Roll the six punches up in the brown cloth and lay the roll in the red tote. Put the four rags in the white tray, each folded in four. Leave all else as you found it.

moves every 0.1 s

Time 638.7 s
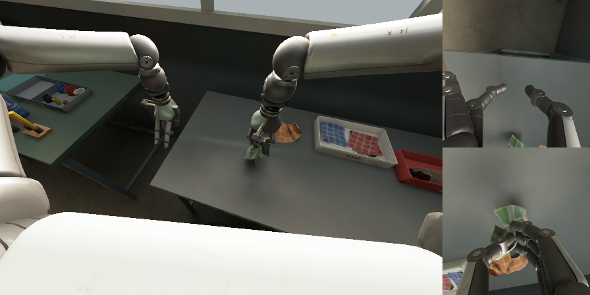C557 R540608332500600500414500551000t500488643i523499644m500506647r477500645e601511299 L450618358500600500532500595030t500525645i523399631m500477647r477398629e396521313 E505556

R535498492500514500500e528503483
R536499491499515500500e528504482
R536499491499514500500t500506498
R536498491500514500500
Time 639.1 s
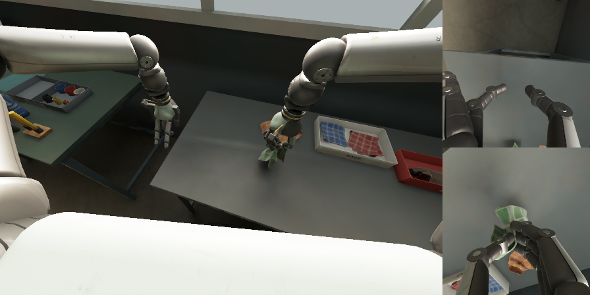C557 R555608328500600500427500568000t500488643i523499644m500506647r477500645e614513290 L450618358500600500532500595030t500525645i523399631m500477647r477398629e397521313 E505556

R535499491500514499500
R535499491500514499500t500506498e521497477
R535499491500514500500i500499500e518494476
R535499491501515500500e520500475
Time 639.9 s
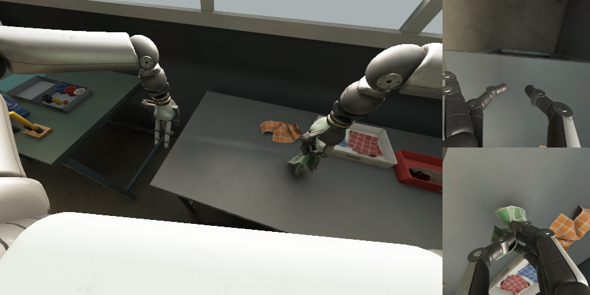C557 R585608321500600501463499593000t500489644i523498644m500506647r477499644e633517268 L450618358500600500532500595030t500525645i523399631m500477647r477398629e396521313 E505556

R534501491501516500500r500499500
R535501490502515500500e515510472
R536500491502516499500e513511474
R535500491501516499500e511512477
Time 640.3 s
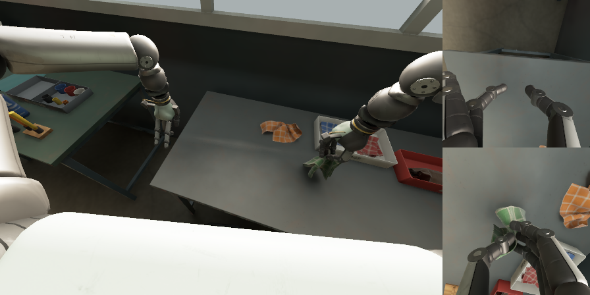C557 R600609318500600504486496599000t500489644i523498644m500506647r477499645e639523255 L450618358500600500532500595030t500525645i523399631m500477647r477398629e396521313 E505556

R534501491501516500500
R534501492501516500500
R534501492501515499500e506508481
R533501493502515499500e504504482
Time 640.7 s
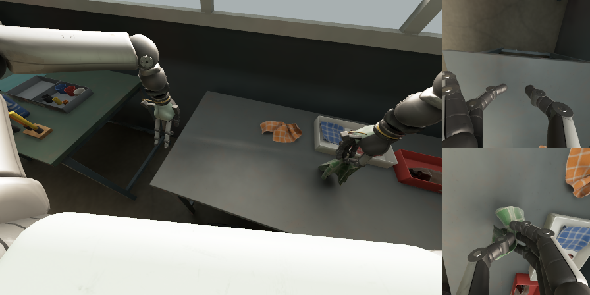C557 R614610315500600505507495600000t500489644i523498644m500507647r477499645e643529244 L450617358500600500532500595030t500525645i523399631m500477647r477398629e396521313 E505556

R531501495502514499500e504505484
R526504500502511499500
R520506506503508499500
R514507511503505499500
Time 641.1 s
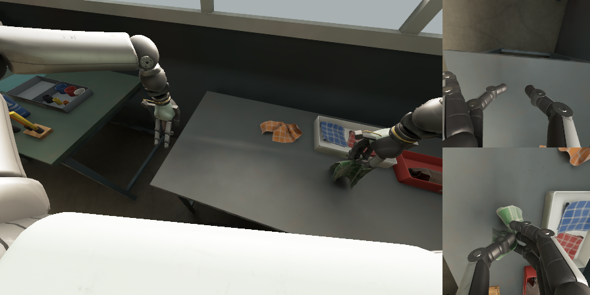C557 R627612315502600508526491596000t500489644i523498644m500507647r477499645e644532239 L450618358500600500532500595030t500525645i523399631m500477647r477398629e396521313 E505556

R510507513504503498500e499504507
R507507514504502498500e500505506
R506507515504502499500
R506507516504502499500
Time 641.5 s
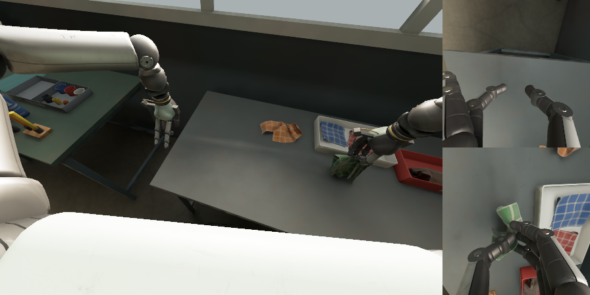C557 R632615321504599513530486594000t500489644i523498644m500507647r477499645e644533241 L450618358500600500532500595030t500525645i523399631m500477647r477398629e396521313 E505556

R506507515504501499500e499503508
R506507516505501498500
R506506515505501498500
R505505516505500499500e499504508
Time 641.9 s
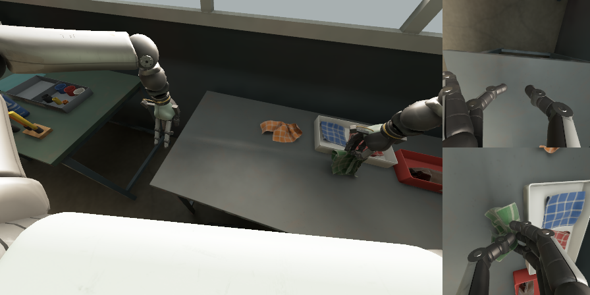C557 R635619329507598519531480593000t500489644i523498644m500507647r477499645e644534244 L450617358500600500532500595030t500525645i523399631m500477647r477398629e396521313 E505556

R504505516505500499500
R505506517505500498500
R505505517505500498500
R505504517505500498500e499505507
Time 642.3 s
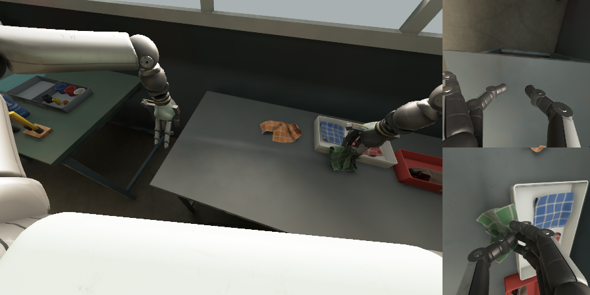C557 R637622336509596526531473591000t500489643i523498644m500507647r477499645e644536247 L450618358500600500532500595030t500525645i523399631m500477647r477398629e396521313 E505556

R505503517505500498500e499505507
R505503517506500498500e498502509
R505503517506500498500
R505503517505500498500
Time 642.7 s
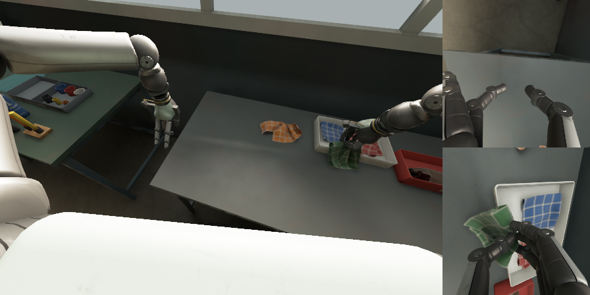C557 R640624345511594533530465589000t500489643i523498644m500507647r477499645e643537250 L450618358500600500532500595030t500525645i523399631m500477647r477398629e396521313 E505556

R505504517505500499500
R505505517505500499500
R505505516505500498500
R505506516504500498500
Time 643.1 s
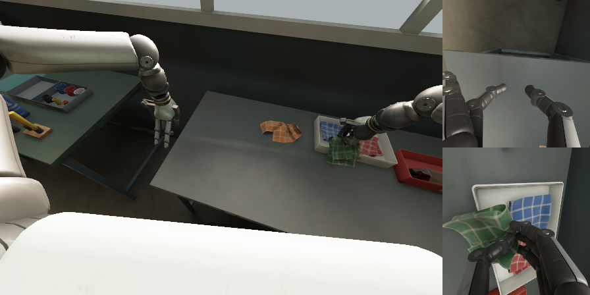C557 R643626352513591539529459586000t500489643i523498644m500507647r477499645e642538253 L450618358500600500532500595030t500525645i523399631m500477647r477398629e396521313 E505556

R505506516504500499500
R504507516504500499500
R504508516504500499500
R504509515503500499500
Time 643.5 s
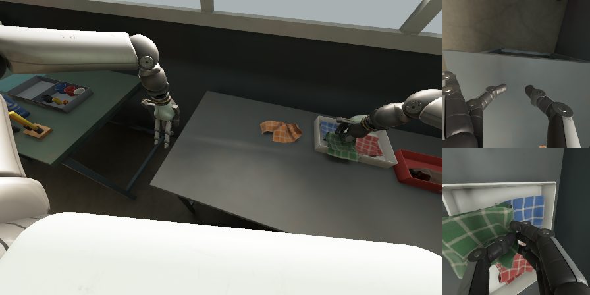C557 R645630360515589544528454584000t500489643i523498644m500507647r477499645e641539258 L450618358500600500532500595030t500525645i523399631m500477647r477398629e396521313 E505556

R504509515503500499500
R504509515
R504510514502500499500
R504510514
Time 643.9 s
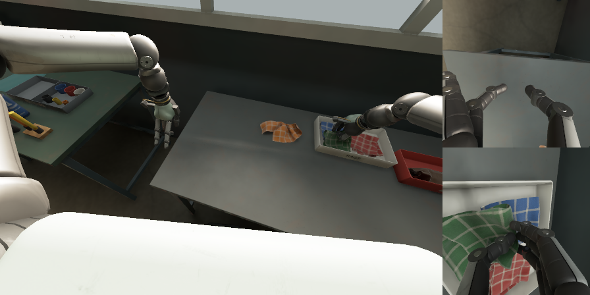C557 R647635367515587546528451583000t500489643i523498644m500507647r477499645e639541264 L450618358500600500532500595030t500525645i523399631m500477647r477398629e396521313 E505556

R504510514
R504509514
R503507511501500499500
R502503506
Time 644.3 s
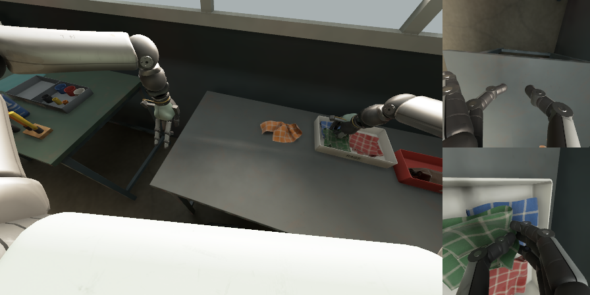C557 R649639373516587547528451582000t500489643i523498644m500507647r477499645e636544270 L450618358500600500532500595030t500525645i523399631m500477647r477398629e396521313 E505556

hold
hold
hold
hold
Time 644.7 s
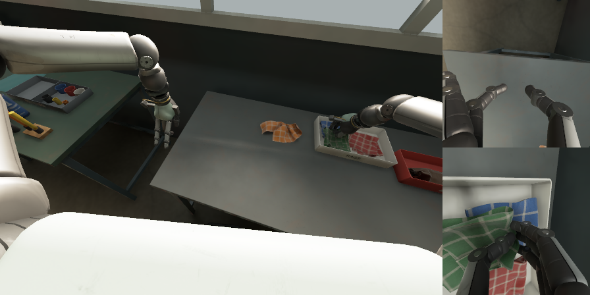C557 R650640374516587547527450582000t500489643i523498644m500507647r477499645e635544271 L450618358500600500532500595030t500525645i523399631m500477647r477398629e396521313 E505556

hold
hold
R499499500
R498499500
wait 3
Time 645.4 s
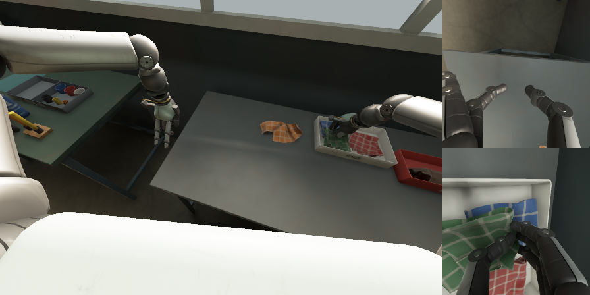C557 R650640374516587547527450582000t500489643i523498644m500507647r477499645e635544271 L450618358500600500532500595030t500525645i523399631m500477647r477398629e396521313 E505556

R500498502
R501498505
R502498506
R501498506
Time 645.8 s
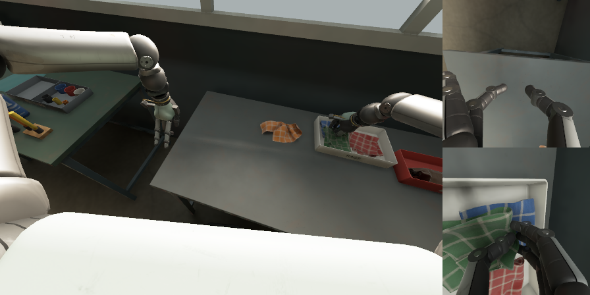C557 R650640376516587547527450582000t500489643i523498644m500507647r477499645e634544273 L450618358500600500532500595030t500525645i523399631m500477647r477398629e396521313 E505556

R500498504
hold
hold
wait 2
R500498500t500504498i500501500m500494497r500501500
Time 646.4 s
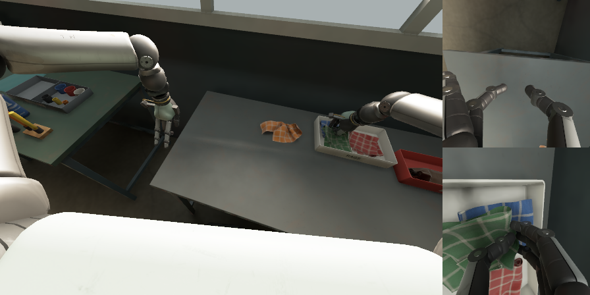C557 R651639377516587547527450582000t500489643i523498644m500507647r477499645e634544274 L450618358500600500532500595030t500525645i523399631m500477647r477398629e396521313 E505556

Rt500499500i500509502m500501499r500509502
R500498500t500492501i500518502m500509499r500517502
R499498501t500490502i500519502m500512500r500518502
R499498501t500489502m500511500r500514501
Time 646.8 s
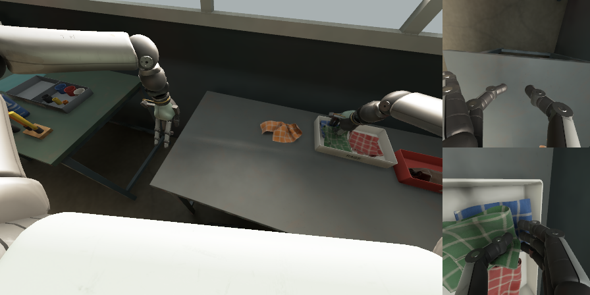C557 R651639378516587547527450582010t500485644i523512646m500513646r477512647e633544275 L450618358500600500532500595030t500525645i523399631m500477647r477398629e396521313 E505556

Rt500494501m500506500
R500498500r500503500
Rt500499500
R500498501
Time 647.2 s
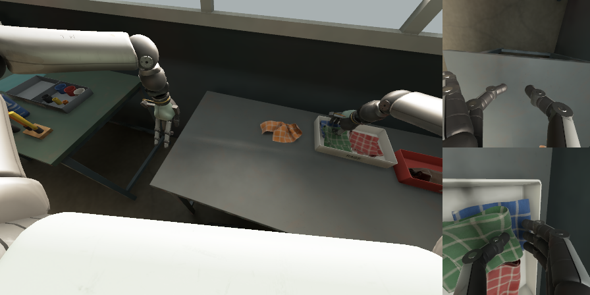C557 R651639378516587547527450582021t500479645i523519647m500519646r477519647e633544275 L450618358500600500532500595030t500525645i523399631m500477647r477398629e396521313 E505556

hold
hold
R499499499
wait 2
R500496501502500500500
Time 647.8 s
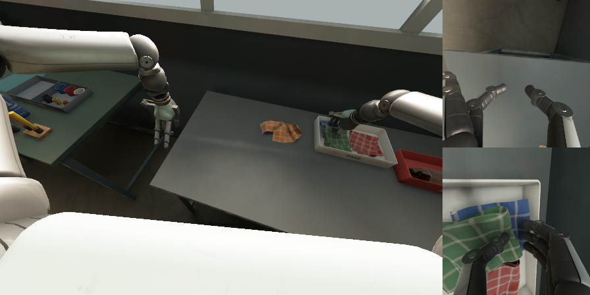C557 R651639379516587547527450582022t500479645i523519647m500519646r477519647e633544275 L450618358500600500532500595030t500525645i523399631m500477647r477398629e396521313 E505556

R501492503503500500500
R501490503503500499500
R500489503503500499500
R500485502
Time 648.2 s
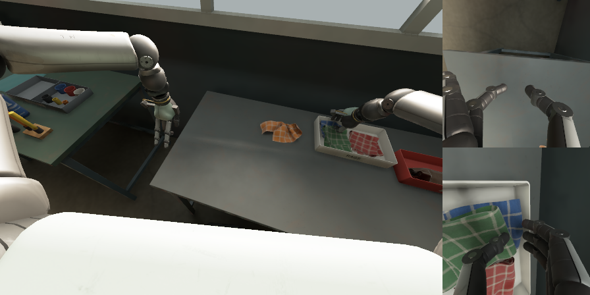C557 R652635380517584551527446580022t500479645i523519647m500519646r477519647e634544274 L450618358500600500532500595030t500525645i523399631m500477647r477398629e396521313 E505556

R500480500
R500477498
R500477494
R500479487496499500500
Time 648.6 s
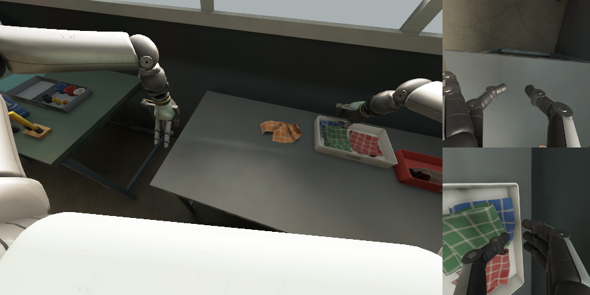C557 R652626379517585551527447580022t500479645i523519647m500519646r477519647e635541271 L450618358500600500532500595030t500525645i523399631m500477647r477398629e396521313 E505556

R502481479492498501500
R502482473490497502500e501486496
R502483470489497503500e500484497
R502483470488497502500e499488499
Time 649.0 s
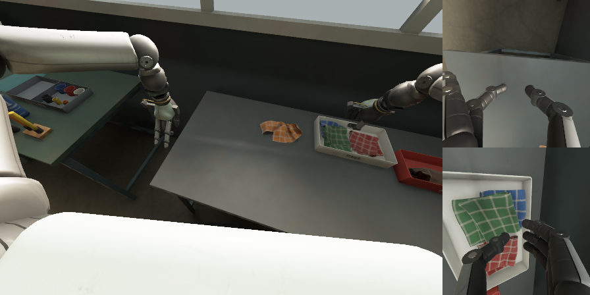C557 R653619367512591539525460588022t500479645i523519647m500519646r477519647e637535267 L450618358500600500532500595030t500525645i523399631m500477647r477398629e396521313 E505556

R502484471488497502500e498490501
R501486475490497502500
R501490481492498501500
R500494489
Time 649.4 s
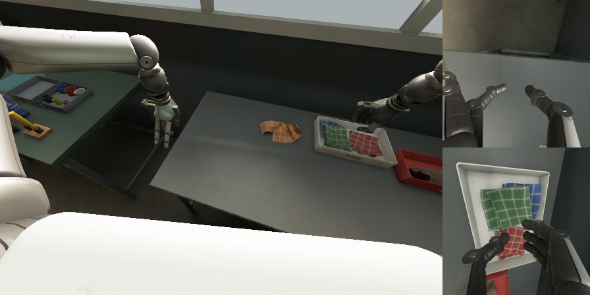C557 R654614358509596527522472593022t500479645i523519647m500519646r477519647e637531266 L450618358500600500532500595030t500525645i523399631m500477647r477398629e396521313 E505556

R499497496
hold
hold
R491499500499499500500t500497500i500504500m500503500r500503500
R481499502499497500500t500496500m500504500r500504500
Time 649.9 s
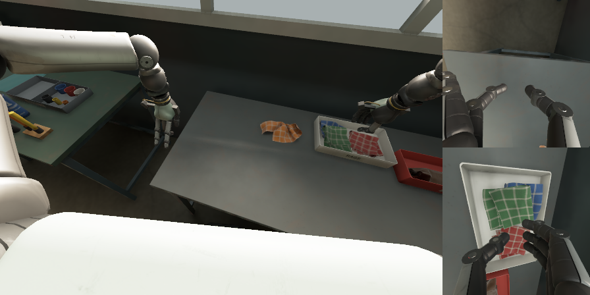C557 R653614358509596526522473594022t500479645i523519647m500519646r477519647e636531267 L450618358500600500532500595030t500525645i523399631m500477647r477398629e396521313 E505556

R472498504498495499500
R467498504497495499500
R463498504497495500500
R463499504498494500500e490494516
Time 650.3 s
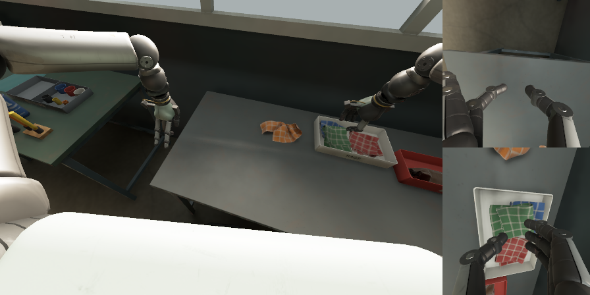C557 R640614360507597523514476596029t500476645i523523647m500523647r477523647e634530270 L450618358500600500532500595030t500525645i523399631m500477647r477398629e396521313 E505556

R465499504498494499500
R468498504498495499500
R473499503498496500500
R481499502498497500500
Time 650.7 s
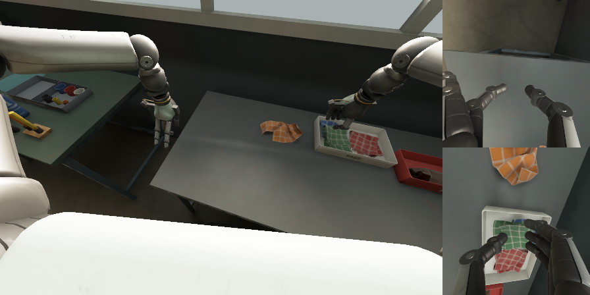C557 R626614362507598520507479598029t500475645i523523647m500523647r477523647e631528275 L450618358500600500532500595030t500525645i523399631m500477647r477398629e396521313 E505556

R490499500
hold
hold
hold
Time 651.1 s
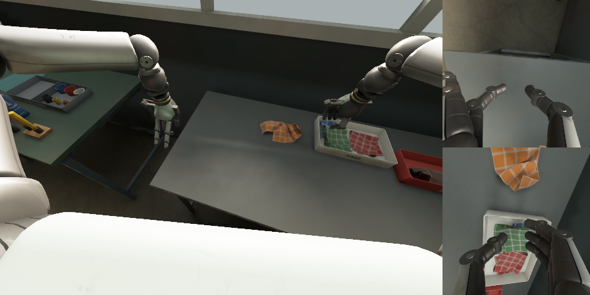C557 R624614362507598519506480598029t500475645i523523647m500523647r477523647e630528277 L450618358500600500532500595030t500525645i523399631m500477647r477398629e396521313 E505556

R493500499499495500500
R485502499498490499500
R480503499498486498500
R479504498498484498500
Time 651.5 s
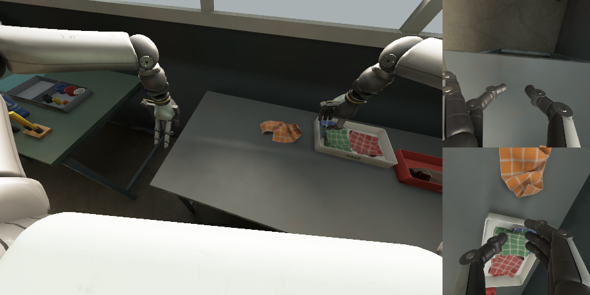C557 R619615362506598518493482598029t500475645i523523647m500523647r477523647e629527278 L450618358500600500532500595030t500525645i523399631m500477647r477398629e396521313 E505556

R478505498497483499500
R477505498496483499500e489497513
R477505498497483498500e488494513
R477504499497483498500e488496513
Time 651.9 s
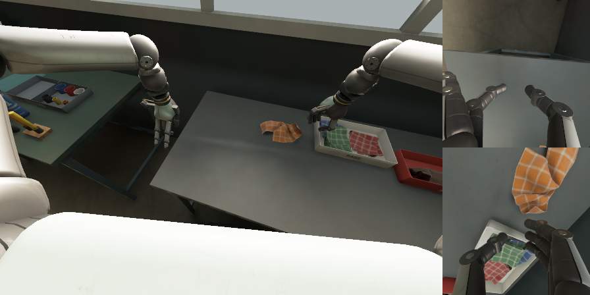C557 R611617362504599515471487595029t500475645i523523647m500523647r477523647e626526283 L450618358500600500532500595030t500525645i523399631m500477647r477398629e396521313 E505556

R478504498497484499500
R478504498497483499500
R478504499497483498500
R478505499497484498500
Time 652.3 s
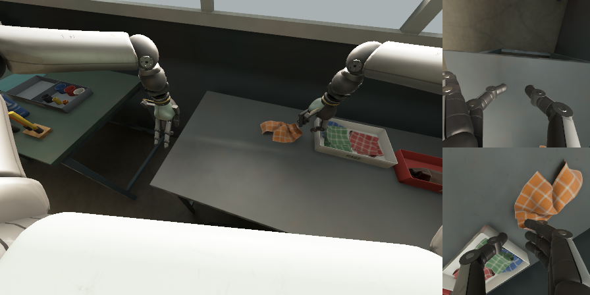C557 R601620362503599511447492585029t500475645i523523647m500523647r477523647e621525287 L450618358500600500532500595030t500525645i523399631m500477647r477398629e396521313 E505556

R479507499497484499500
R480509499497483500500
R481511500497483500500
R482512501497483500500
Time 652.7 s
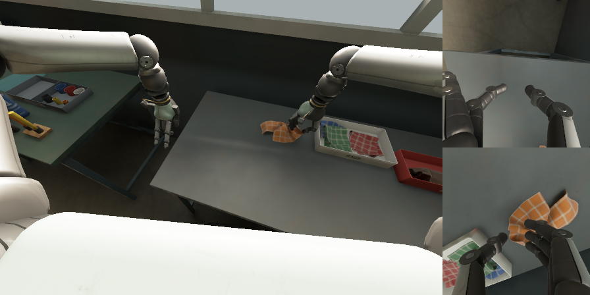C557 R591624362502600507426497567029t500475645i523523647m500523647r477523647e617526293 L450618358500600500532500595030t500525645i523399631m500477647r477398629e396521313 E505556

R483513501497483500500
R483513501497483500500e483503514
R482513501498483500500e482502514
R483512501498484500500
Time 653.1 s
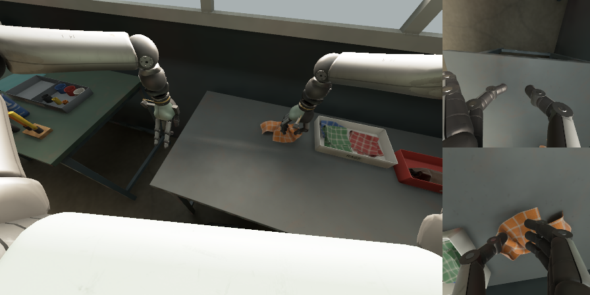C557 R584630363500600502411499546029t500475645i523523647m500523647r477523647e610527298 L450617358500600500532500595030t500525645i523399631m500477647r477398629e396521312 E505556

R486510501498487500500
R490507500498490500500
R494504499e495509505
Re499507502
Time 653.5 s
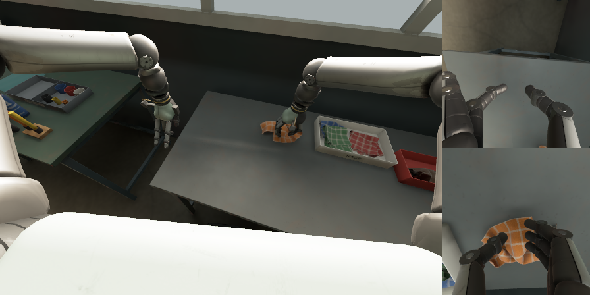C557 R579634364500600500405500532029t500475645i523523647m500523647r477523647e606529301 L450618357500600500532500595030t500525645i523399631m500477647r477398629e397521312 E505556

hold
hold
R499504499
R497508500
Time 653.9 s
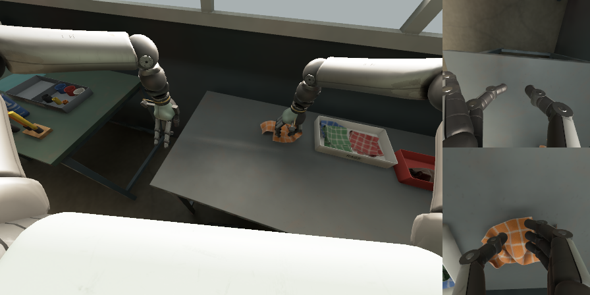C557 R579634364500600500405500532029t500475645i523523647m500523647r477523647e606530301 L450617358500600500532500595030t500525645i523399631m500477647r477398629e396521312 E505556

R497510500
R497509499
R499505498
R500501499
